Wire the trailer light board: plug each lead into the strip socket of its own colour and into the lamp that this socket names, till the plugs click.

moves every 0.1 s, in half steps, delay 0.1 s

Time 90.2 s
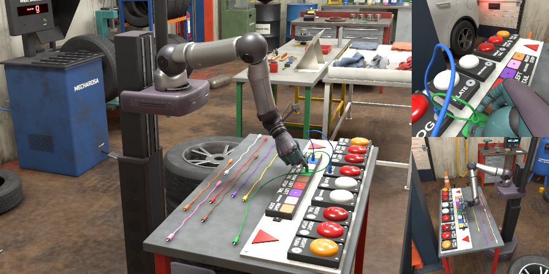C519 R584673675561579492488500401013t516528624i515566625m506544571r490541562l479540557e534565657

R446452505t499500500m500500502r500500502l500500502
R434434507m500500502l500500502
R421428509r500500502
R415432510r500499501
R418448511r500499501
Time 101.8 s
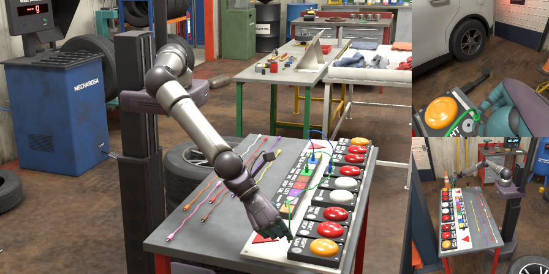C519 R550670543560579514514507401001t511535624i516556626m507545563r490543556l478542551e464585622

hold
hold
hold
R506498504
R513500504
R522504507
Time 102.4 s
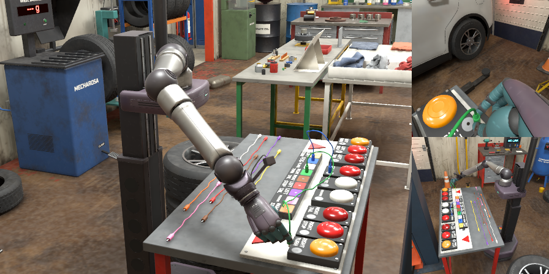C519 R551672543560579514514507401001t511535624i516556626m507545563r490543556l478542551e465586622

R526506507502500499500
R524508508
R516508505
R509508504
hold
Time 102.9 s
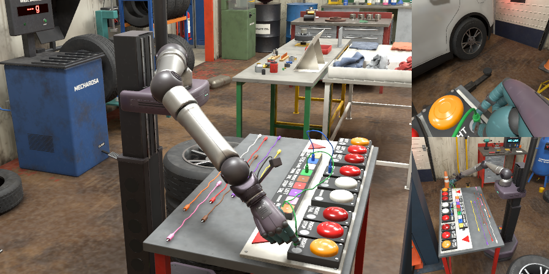C519 R555673544560578515514508401001t511535624i516556626m507545563r490543556l478542551e469588622

R502502504
hold
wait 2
R499500503498500501500
R499506503
R499514503
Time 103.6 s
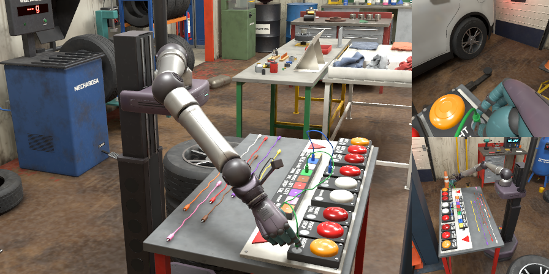C519 R556674544560579514514507401001t511535624i516556626m507545563r490543556l478542551e469589622

R497518504494500501500
R497516504490500498500
R498514505491500500500t504518494i503485494
Rt503520493i503482493
Rt503523492i504480492
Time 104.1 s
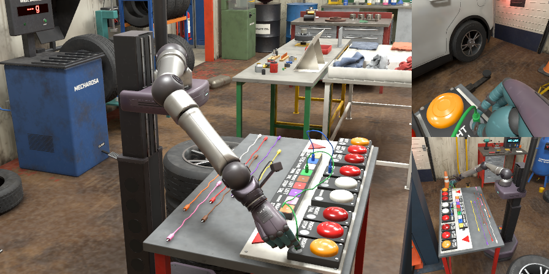C519 R555677543560579511514503401001t512534624i516556626m507545563r490543556l478542551e469591622

Rt503525490i504477490
Rt503527489i505475488
Rt503528489i505474488
R500504504t501515495i502486495
R498502505497500499500t501500500i499500500
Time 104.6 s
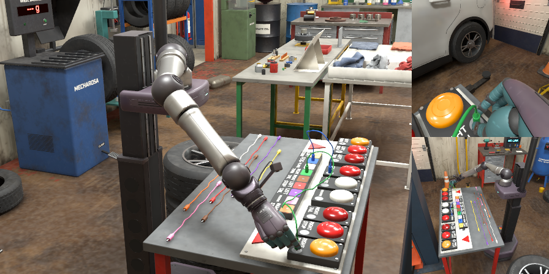C519 R555677543560579510514502401000t512535624i516555626m507545563r490543556l478542551e469590622

R498500505t500498500i499502500
R496498506496500497500t501496500i500504500
R496488506t501491500i499510499m500500502r500499502l500499501
R497472504t502492500i499510499m500497504r500496504l501498505
R497464504t502497500i499506499m500500505r500499505l500499503
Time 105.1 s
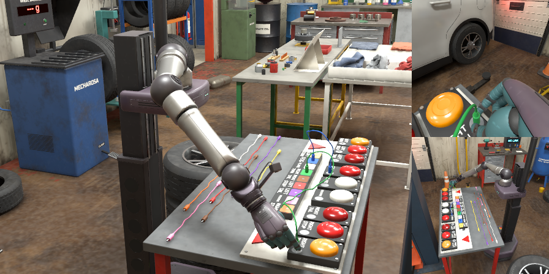C519 R555676544561579509514501401011t513528624i515563626m507545564r490543557l478541552e467589622

Rt502501500i500501500m500500504r500499503l501499505
Rm500502505r500501504l501499504
Rm500500506
Ri500499500r500500503l500499502
Rr500500502
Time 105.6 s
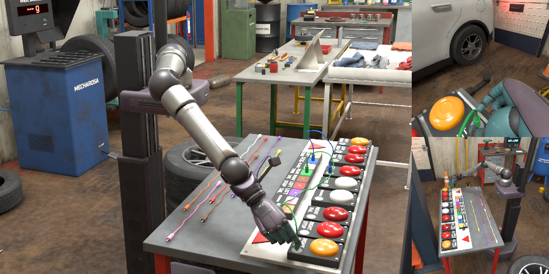C519 R555673544561579509514501401013t515527624i515567626m507544572r490541563l479539558e467586622

Rl500500501
Rr500499501
R499496503m499500501r500499501
hold
Rr500500501
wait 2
R498496501t500505500i500495500
hold
Rt500505500i500494500
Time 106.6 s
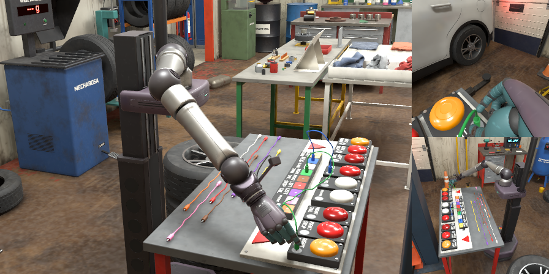C519 R555672544561579509514501401008t515531624i515563626m506544574r490540566l479539559e467586622

R498498501t500505500i500494500
Rt500505500i500494500
Rt500505500i501494500
Rt500505500i501494500
Rt500502499i500497499
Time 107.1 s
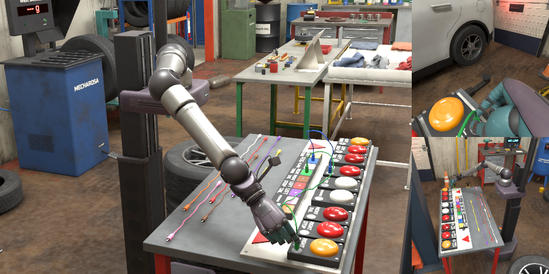C519 R555672544561579509514501401000t515536625i516556626m506544574r490540566l479539559e467586622

R500500504t501508497i502492496m500500498r500500498l500500499
R500502504497498499500t501513495i502487494m501500497r500500497l501500497
R501506506496498500500t502516494i503487493
R499510507495500498500i502486494m500500497r500500497l501501497
R499514507493500499500m500500497r500500497
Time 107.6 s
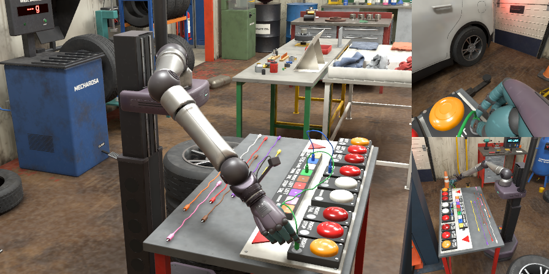C519 R555673544561579508514499401000t516538624i517555625m506544571r490540563l479539556e466587622

R499518507t501514495m500500497l500500498
R499522507496500500500m500500497r500500497l500500498
R500524509496500500500
Rt499512496i502487495m500500497r500501497l500501498
Rt499510497i502489496m500500497l500501498
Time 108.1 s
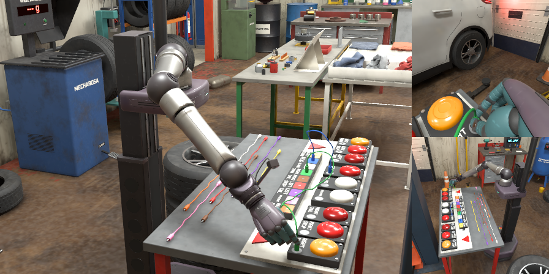C519 R555674544562578504514494401000t517538624i516555625m506544567r490540559l479540553e465589622

R501516506t498507498i501492498m500500498r499501499l500501499
Rm500500501r499501501l500500501
hold
hold
R501504506504498503500t499504499i500496499
R501492506506498504500t500501500i500501500m500500499r500500499l500500499
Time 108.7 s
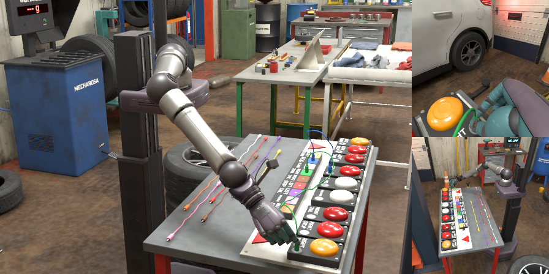C519 R555674544563578504514494401000t517537624i516555626m506544566r490542559l478541553e465589622

R502490504511498503500t500498500i500502500
R502492504510500502500t500496500i500504500
R499494503507500501500t500490500i499510499m500500502r500499502l501500501
R495492503t499492500i499511499r500498503l500500502
R480482501t499496500i499507500m500500502r501498504l501498503
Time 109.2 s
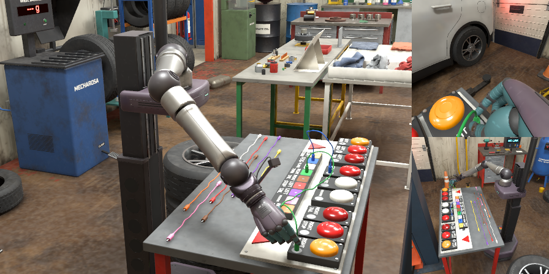C519 R555673544561578509514500401011t516529624i516564625m506544567r490540560l478541554e466587622

R462466497t499499500m500500502l501498503
R441444494t499500500i500499500m500500502r500500502l501499503
R424428492m500500502r500500502l501499502
R404424493m500500502l500500502
R391428493m500500502r500500502
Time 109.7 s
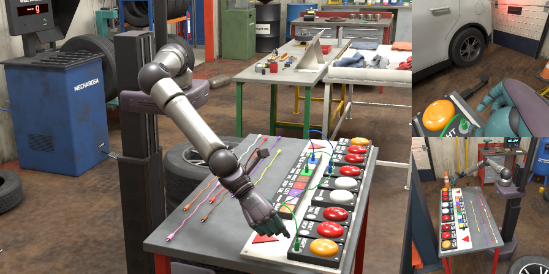C519 R543663542561579509514500401013t515528624i515566625m507544570r490539564l479538558e456579622

R380438494m500500502l500500501
R376446494m500500502l500500501
R376454494m500500502r500501501
R378458495m500500502e405500533
R393464496e419506530
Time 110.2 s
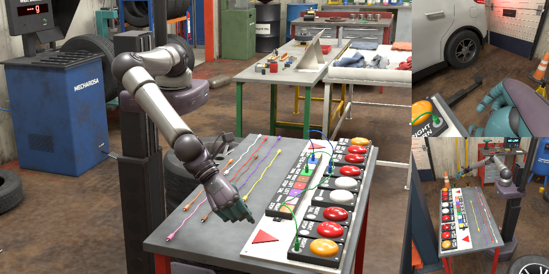C519 R519653541561579509514500401013t515528624i515566625m507544573r490540566l479539559e436574628

R413472497
R445482499
R471490501
hold
hold
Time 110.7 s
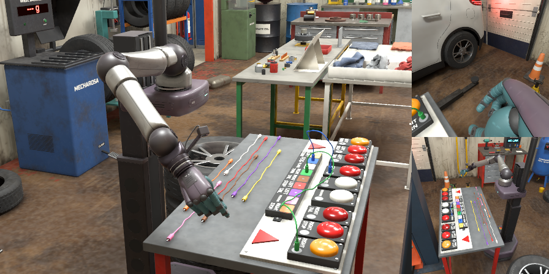C519 R508649540561578509514500401013t515528624i515566625m507544574r490540566l479539559e427574631

hold
R503498514495506503500
R507498530487512505500
R514498554480520510500
R519502573475528513500
R525502593476536515500
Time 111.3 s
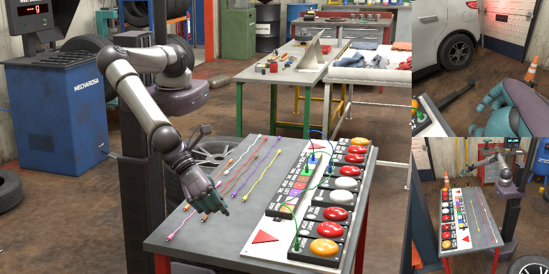C519 R509649545559581499508494400013t515528624i515566625m507544574r490540566l479539559e432560632

R524504609479542515500e700336513
R524502622483546515500e706368525
R527502632488548515500e693406534
R532506641492546515500e669436537
R536510645497544515500e650460538
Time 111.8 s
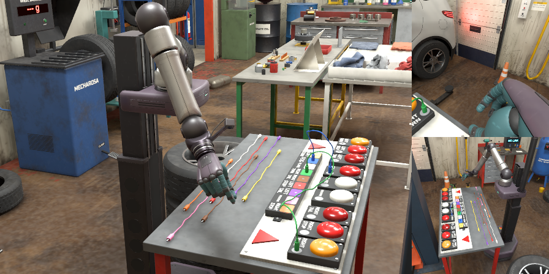C519 R515651566548584474481481404013t515528624i515566625m507544574r490540566l479539559e469535636

R539512646501540515500e629476537
R542514647505538513500
R544516648507536510500
R545516650509534509500
R547516649511532508500e590508531
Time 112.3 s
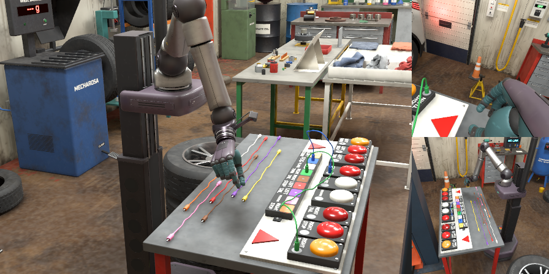C519 R523653594532587463457479412013t515528624i515566625m507544574r490540566l479539559e492531643

R547516649513532507500e583512530
R548518646514530506500e577518528
R548518646516530505500e574522527
R550518645516530505500e572526526
R550518645519530506500e569530525
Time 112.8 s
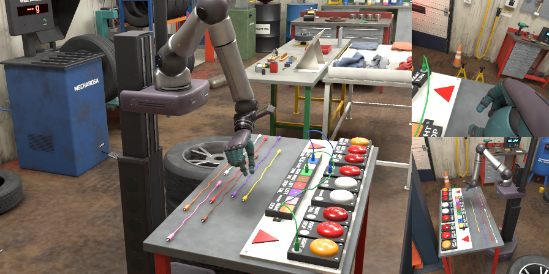C519 R531656622520591464440483422013t515528624i515566625m507544574r490540566l479539559e507534649

R550518645521528505500e565534525
R548520646522528504500e562536525
R549518644521528503500e559538524
R547518645521528503500e558542522
R548518642521528503500
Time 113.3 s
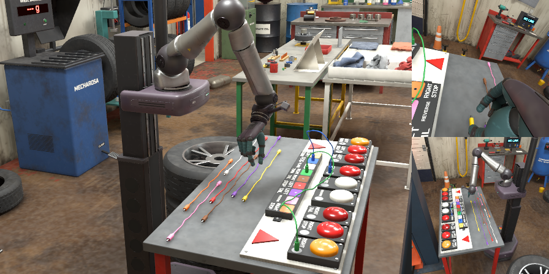C519 R540659651511596473426490434013t515528624i515566625m507544574r490540566l479539559e520541654

R545518641524528503500
R546520638526528502500
R543518637526528502500
R543520637528528502500
R543520637528528502500
